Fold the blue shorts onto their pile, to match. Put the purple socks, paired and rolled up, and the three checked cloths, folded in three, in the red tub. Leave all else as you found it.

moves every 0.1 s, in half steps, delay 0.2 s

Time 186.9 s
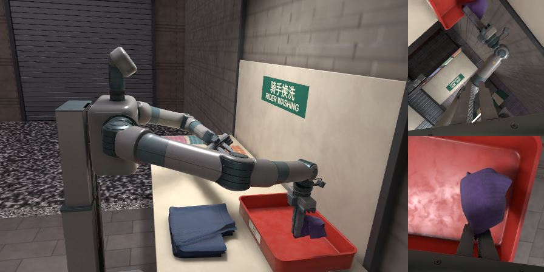C517 R595673486500600500520500402008e524588441 L535614539536500407577444530013e473612678

hold
hold
hold
hold
hold
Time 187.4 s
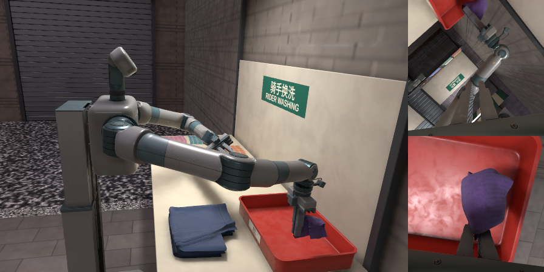C517 R595673486500600500520500402008e524588441 L535614539536500407577444530013e473612678

hold
hold
hold
hold
hold
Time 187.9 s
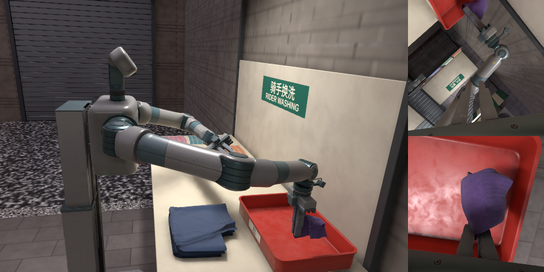C517 R595673486500600500520500402008e524588441 L535614539536500407577444530013e473612678

hold
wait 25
R498504500
R498512500e508506514
R498524500e508512516
R498530498e508516516
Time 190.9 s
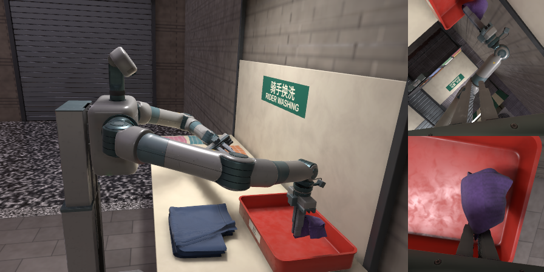C517 R595674486500600500520500402008e524588441 L535614539536500407577444530013e473612678

R498534496e504520514
R498536492
R500534492500500500500
R500536490
R500534488
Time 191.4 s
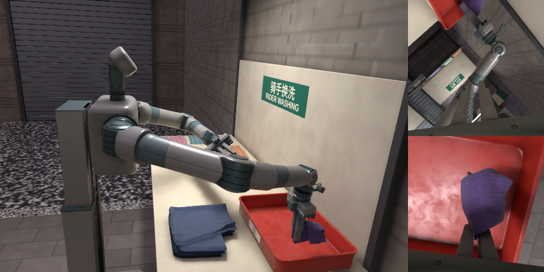C517 R595680486500600500520500402008e524591442 L535614539536500407577444530013e473612678

R500532484
R500530482
R502528478
R504526474
R504526472
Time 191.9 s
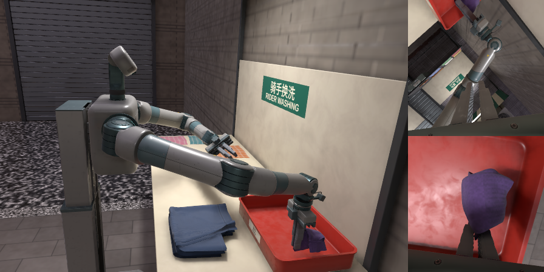C517 R596687483500600500520500402008e523595443 L535614539536500407577444530013e473612678

R504524470
R504522470
R502520472
R502518476
R500514482
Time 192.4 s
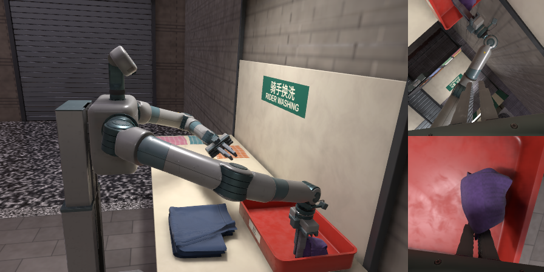C517 R597692477500600500520500402008e523598442 L535614539536500407577444530013e473612678

R500508486
R500504492
hold
hold
R498500500
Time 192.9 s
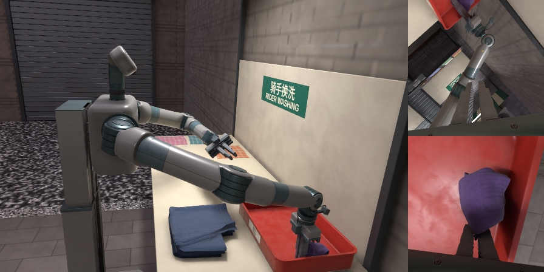C517 R597694474500600500520500402008e522599442 L535614539536500407577444530013e473612678

hold
hold
hold
R496500500500500500504
R496500500500502500509
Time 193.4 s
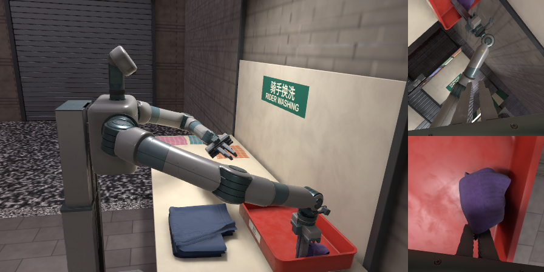C517 R597695474500600500520500402008e522599442 L535614539536500407577444530013e473612678

hold
R498498502500500500497
hold
hold
hold
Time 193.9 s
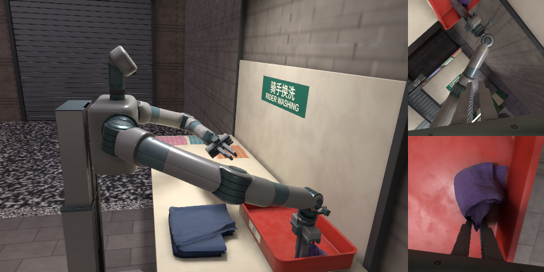C517 R597695474500600500520500402014e522600442 L535614539536500407577444530013e473612678

R496498500500500500511
hold
R496498500500500500509
hold
R498498502498500500509
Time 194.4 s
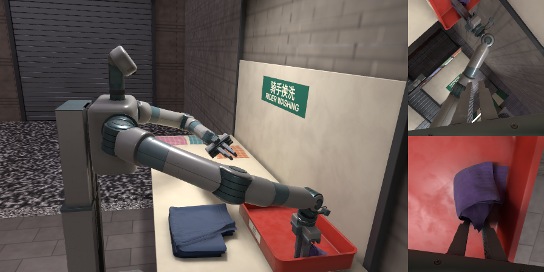C517 R597695474500600500520500402034e522600442 L535614539536500407577444530013e473612678

hold
hold
R498498500
hold
hold
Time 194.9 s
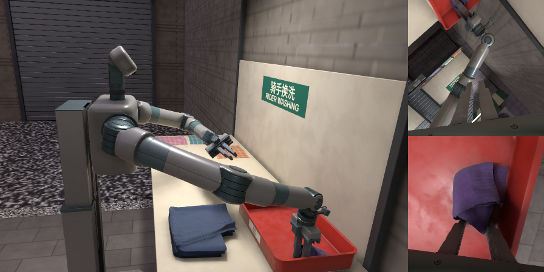C517 R597695474500600499520500402042e523600443 L535614539536500407577444530013e473612678

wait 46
R496496500
R490494500
R482490498502500498503
R472484496
R466478494
R462470494
R462466496
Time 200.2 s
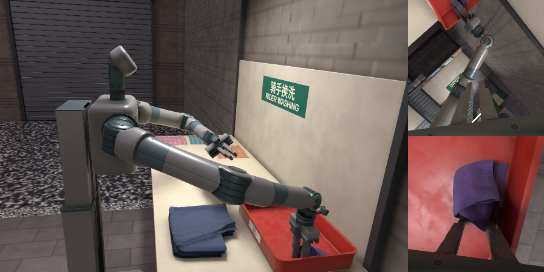C517 R594694473500600500520500402045e521598438 L535614539536500407577444530013e473612678

R470464498
R478462500
R486458500
R488456502500500502503
R490456502
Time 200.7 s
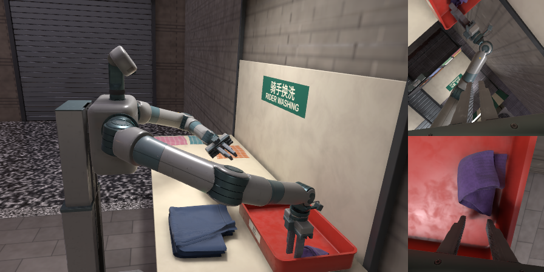C517 R589688473501600500520500402045e518594431 L535614539536500407577444530013e473612678

R490456502
R492454502
R492452502
R492450502
R494448502
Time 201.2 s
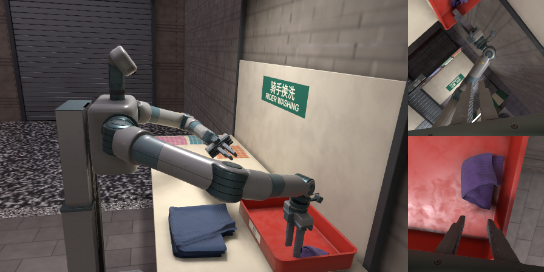C517 R588679473500600500520500402048e517590429 L535614539536500407577444530013e473612678

R494448504
R494448504e504472502
R496448504
R496454502
R496462502
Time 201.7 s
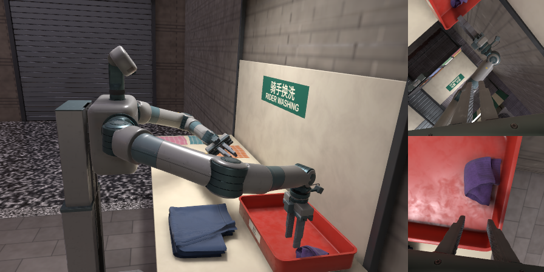C517 R587670473500600500520500402048e516585427 L535614539536500407577444530013e473612678

R496470502
R498482502
hold
hold
hold
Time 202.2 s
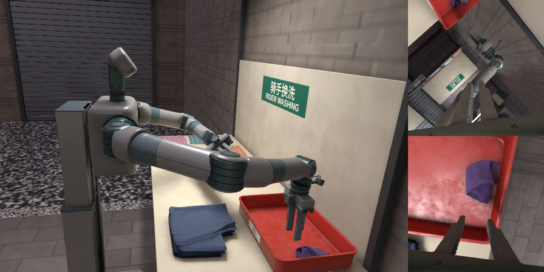C517 R587664473500600500520500402048e516582427 L535614539536500407577444530013e473612678

hold
R494490504500494498504
R490480508500486498509
R486468514500474498500
R484458520500464500505
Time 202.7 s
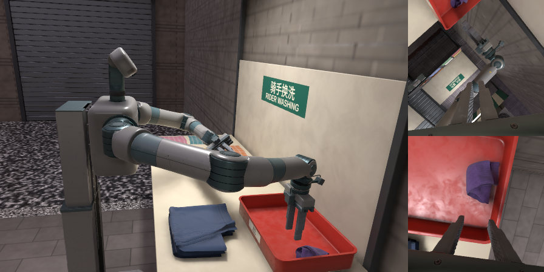C517 R586663474500600500524500403057e516582427 L535614539536500407577444530013e473612678

R484454524500458500500
R484454524500456500504
R486458526500454500500
R486462526498454500504
R488470528500454500500
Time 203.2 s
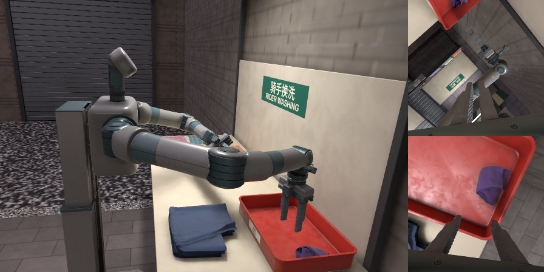C517 R584654478501600500550500414071e516578426 L535614539536500407577444530013e473612678

R488476530500454500503
R492482530500454500500
R494484530500454500500
R496486530500456500500
R496488532500456500505
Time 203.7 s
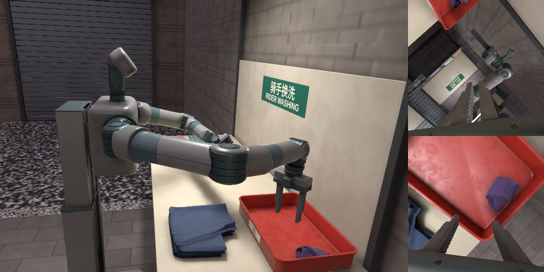C517 R583651484501600500575500434073e517577428 L535614539536500407577444530013e473612678

R498490532500456500500
R498490534500454500500
R502490534500454500500
R502490534500454500504e516492530
R506492534500454500500
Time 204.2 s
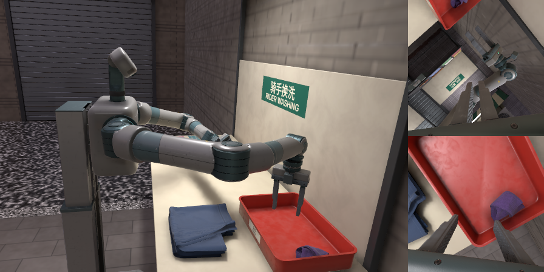C517 R583649490500600500590500457078e519576432 L535614539536500407577444530013e473612678

R506492536500454500503
R508494536498454500500
R510494538500454500500
R512494538500456500500
R512494538500456500504
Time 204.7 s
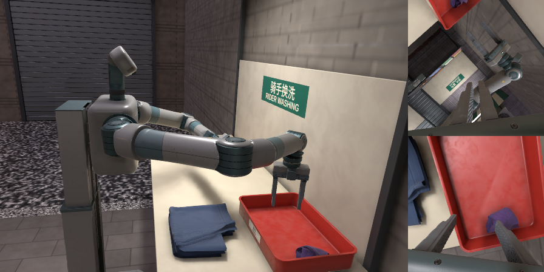C517 R585648497500600500600500490085e522575438 L535614539536500407577444530013e473612678

R512496536500460498500
R512496532500464498500
R510498526500472498500
R508498518500480500500
R504498512500488500500
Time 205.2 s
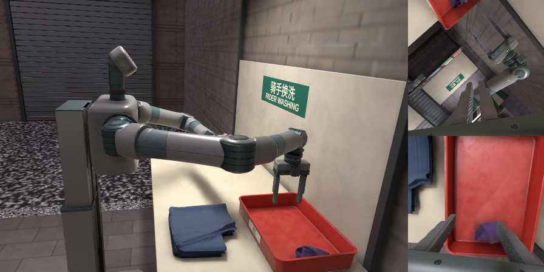C517 R588648503500600500599500514089e525575444 L535614539536500407577444530013e473612678

hold
hold
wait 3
L498498500500500504500
L502500502498498508500
L504502502498496516500
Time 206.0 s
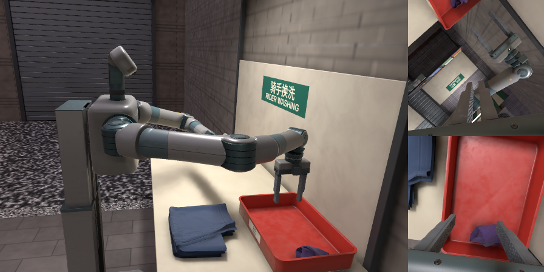C517 R589648505500600500598500519089e526576446 L535614539536500407577444530013e473612678

L508506504496494524500
L510508504494492532500
L514510506492490540500
L516512506492486546500
L518516508491484554500e510482500
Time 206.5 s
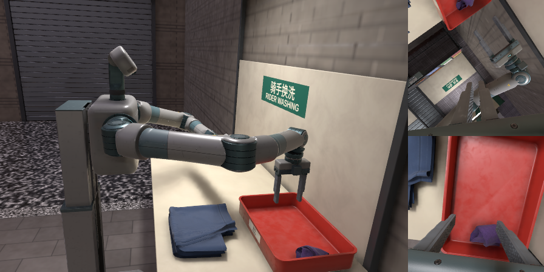C517 R589648505500600500598500519089e526576446 L537615540539503408583456534013e473611678

L516522510491482562500e512476500
L516528514489480568500e512474500
L514534516487476574500e510476500
L512538518487472578500e512472498
L508544522485468584500e512470498
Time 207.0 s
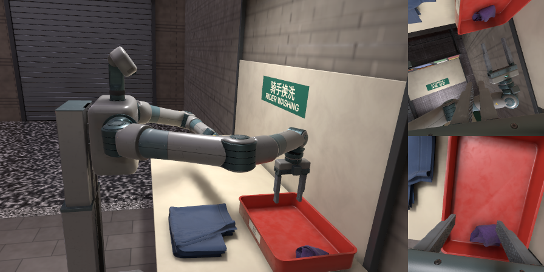C517 R589648505500600500598500519089e526576446 L541620542547516413588498547013e474608678

L504548524485464586500e512470498
L498552528485460590500e512468498
L492556532485456592500e512466498
L484558536487452592500e512466498
L476562542487448592500e512462496
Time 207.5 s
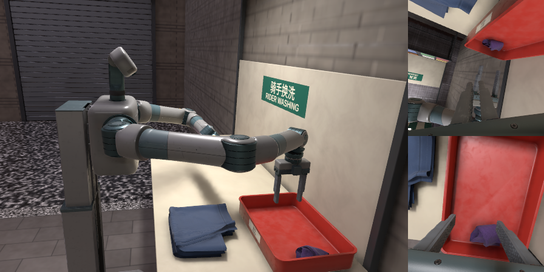C517 R589647505500600500598500519089e526576446 L542630547552537423559550563013e476603678

L468562544489444592500e512462498
L460564550491440590500e512460496
L455562554493438588500e510466496
L447558559497434584500e510466496
L441554561501432580500e510464498
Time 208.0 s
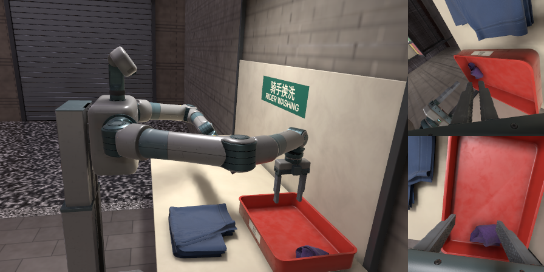C517 R589648505500600500598500519089e526576446 L538641554548560436500573569013e478596678

L433550565503430576500e508464498
L431546567507430572500e508466498
L427540569509430566500e508466494
L427532569513432560500e508466496
L425526569517434554500e508468496
